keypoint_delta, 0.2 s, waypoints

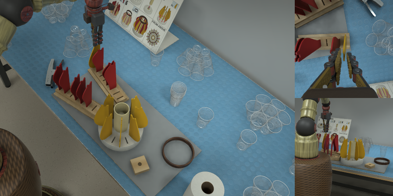R -147 1030 1056, 0 100 -1, -57 1 82, 14. Base. Camera 2096, 8 81 58, 100 -9 0

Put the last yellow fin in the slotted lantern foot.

R499514502 B500500500
